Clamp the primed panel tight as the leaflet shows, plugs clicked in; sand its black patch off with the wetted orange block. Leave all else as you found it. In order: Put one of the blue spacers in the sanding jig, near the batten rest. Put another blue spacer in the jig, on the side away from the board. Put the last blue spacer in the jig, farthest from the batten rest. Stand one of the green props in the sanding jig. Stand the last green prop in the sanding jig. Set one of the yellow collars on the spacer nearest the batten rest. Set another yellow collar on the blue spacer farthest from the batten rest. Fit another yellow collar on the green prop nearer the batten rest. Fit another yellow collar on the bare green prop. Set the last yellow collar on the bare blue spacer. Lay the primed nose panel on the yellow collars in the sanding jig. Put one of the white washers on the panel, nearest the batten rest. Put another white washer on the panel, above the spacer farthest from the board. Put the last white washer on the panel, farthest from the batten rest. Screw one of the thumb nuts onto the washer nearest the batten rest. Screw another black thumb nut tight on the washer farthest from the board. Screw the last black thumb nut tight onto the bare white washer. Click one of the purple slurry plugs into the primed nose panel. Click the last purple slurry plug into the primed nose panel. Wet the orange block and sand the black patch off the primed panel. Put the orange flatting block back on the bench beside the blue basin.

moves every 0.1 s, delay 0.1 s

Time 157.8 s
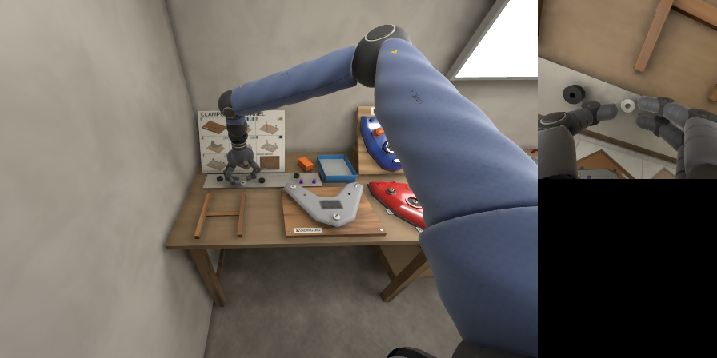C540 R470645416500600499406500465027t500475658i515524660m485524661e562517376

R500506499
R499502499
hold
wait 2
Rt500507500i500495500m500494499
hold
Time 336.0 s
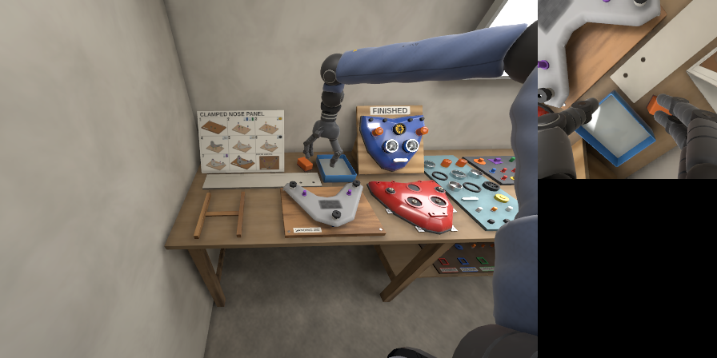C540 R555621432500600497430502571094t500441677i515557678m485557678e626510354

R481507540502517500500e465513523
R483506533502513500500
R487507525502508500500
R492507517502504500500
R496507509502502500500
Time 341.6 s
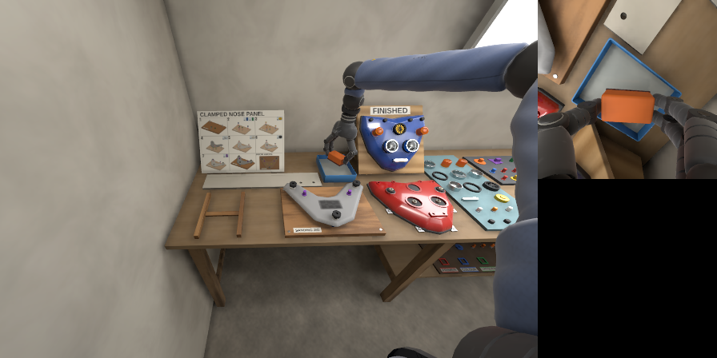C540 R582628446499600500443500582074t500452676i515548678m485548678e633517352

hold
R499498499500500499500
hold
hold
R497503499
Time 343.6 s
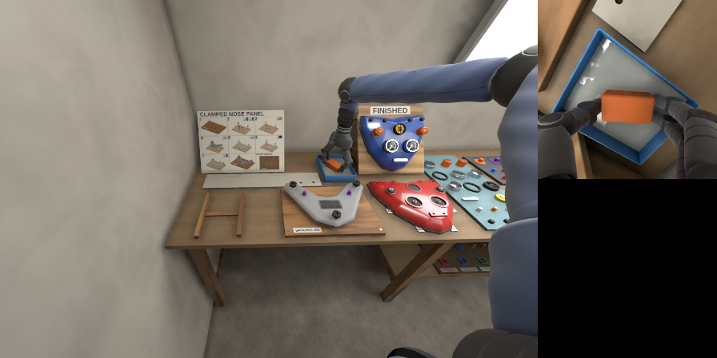C540 R580641446500600500444500583074t500452676i515548678m485548678e632522355

R498485496500499500500
R496476488500496500500
R493471479500493500500
R489473467500489500500e513486486
R485479457500485500500e516487483
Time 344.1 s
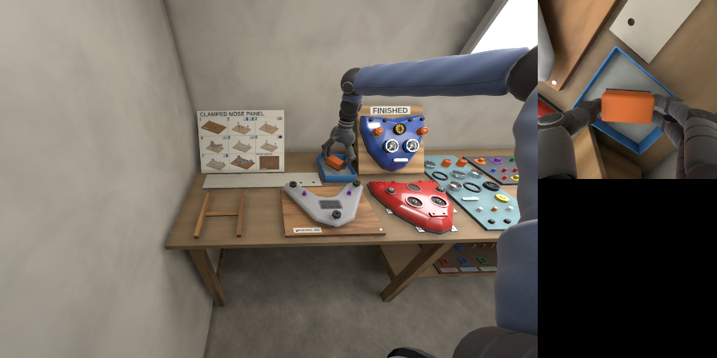C540 R579631440500600500438500578074t500452676i515548678m485548678e635518351

R483487451499482500500e517492483
R482492449499479500500e516495484
R482493450499477500500e515496485
R482493449499476500500e514497486
R482494449499476500500e513497487
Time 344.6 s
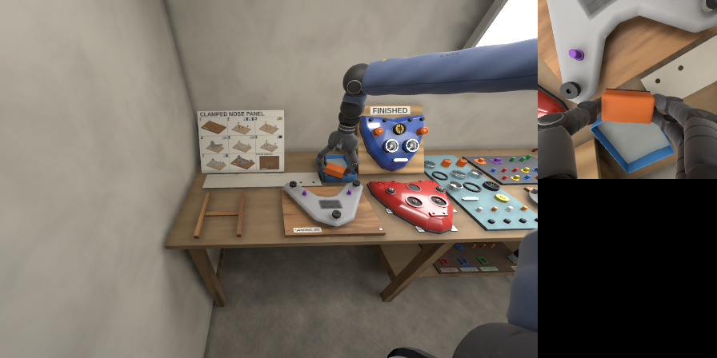C540 R570625414500600501413500550074t500452676i515548678m485548678e645512341

R482494449499476500500e511497488
R483494451499478500500e510498489
R484494454499481500500e508499491
R485496459498484500500e508500493
R486498463498487500500e505502496
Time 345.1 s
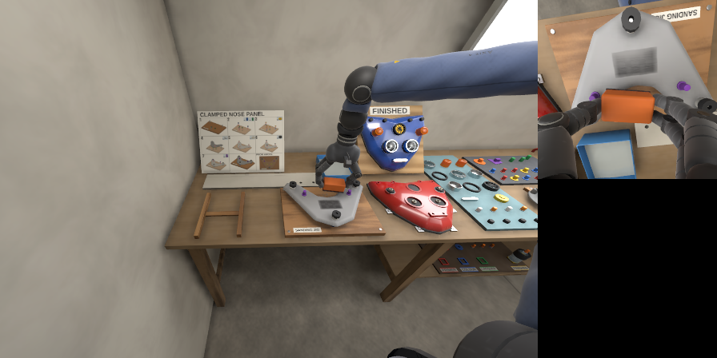C540 R563623391500600501401500515074t500452676i515548678m485548678e651510335

R488502469499490500500e504502497
R490505474499493501500e504503497
R493508481499495501500
R495510487499497500500
R497509493
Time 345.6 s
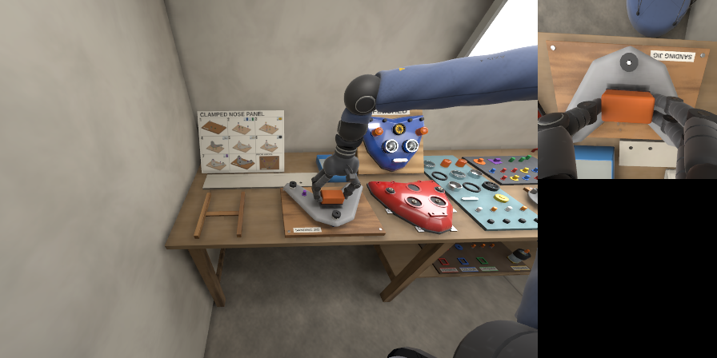C540 R558625376500600500400500498074t500452676i515548678m485548678e653510333

R498506496500499500500
R499502498
hold
hold
hold
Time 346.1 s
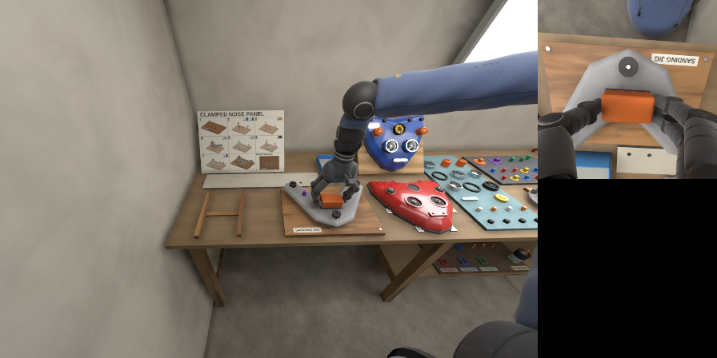C540 R557629374500600500400500496074t500452676i515548678m485548678e652512334

hold
hold
R498499499
hold
hold
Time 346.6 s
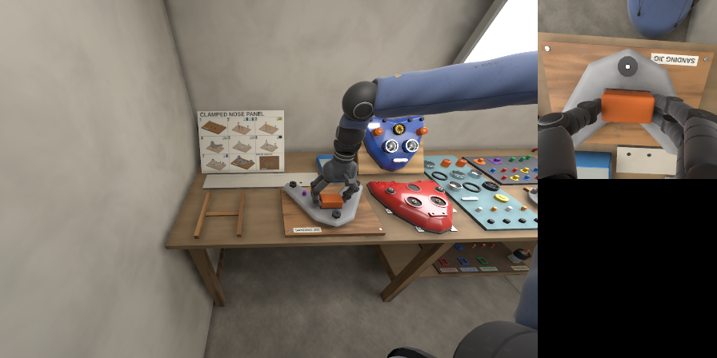C540 R557629374500600500400500496074t500452676i515548678m485548678e652512334

hold
R499500499
R499503499
R492505500
R480504500
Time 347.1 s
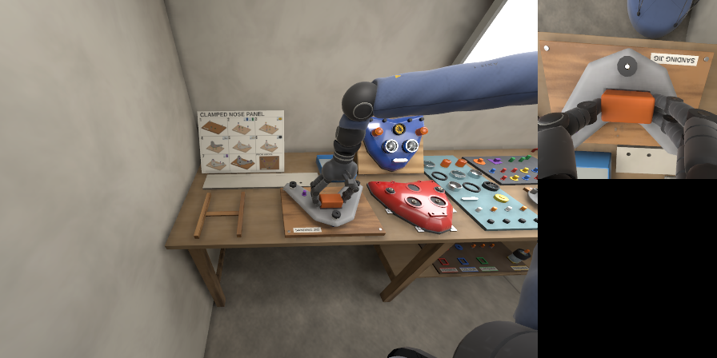C540 R557629374500600500400500496074t500452676i515548678m485548678e652512335

R484503501
R505503502
R525503500
R533502495
R520502493
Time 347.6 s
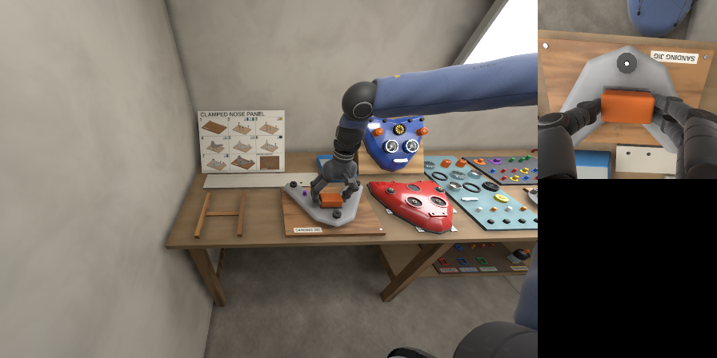C540 R559629375500600500400500496074t500451676i515547678m485547678e653513335

R493503494
R473503497
R465502501
R480502503
R507502503
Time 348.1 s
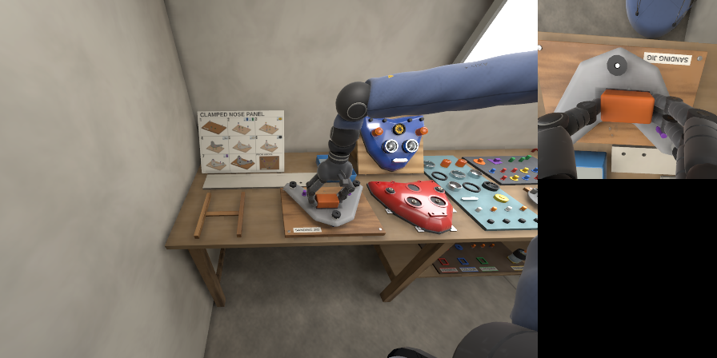C540 R552629375500600500400500496074t500451676i515547677m485547678e650513338

R527502500
R533503495
R518503493
R492502494
R473503497
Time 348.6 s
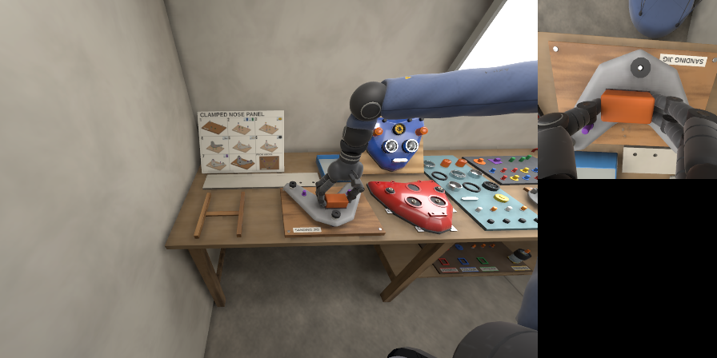C540 R561629375499600500400499496074t500451676i515547678m485547678e656517332

R466503501
R480502503
R507502503
R526502500
R533502495
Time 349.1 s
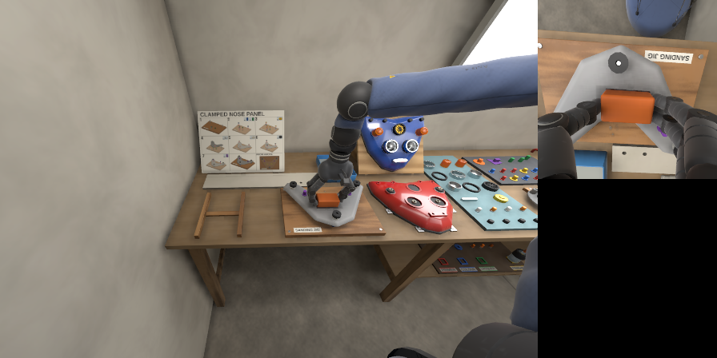C540 R556629375500600500400500496074t500451676i515547677m485547678e651515337

R519503493
R492503494
R473502497
R466502501
R480503503
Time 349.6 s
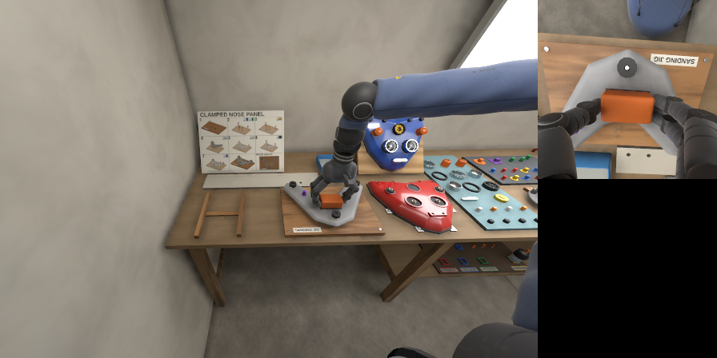C540 R556629374500600500400500496074t500451676i515547678m485547678e653517336

R506502503
R526502500
R533503495
R518503493
R492502494
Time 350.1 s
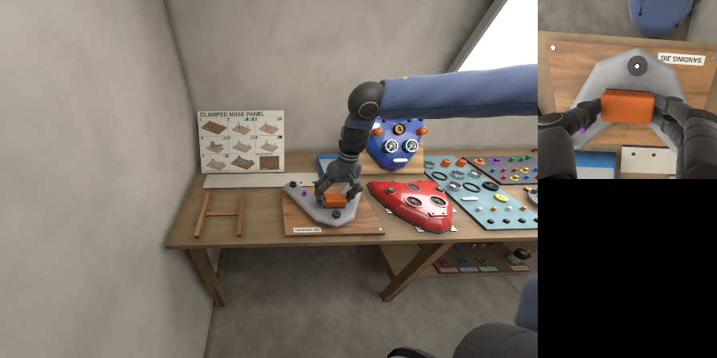C540 R561629375499600500400499496074t500451676i515547678m485547678e657519333

R473503497
R467503501
R481502503
R506502503
R526502500
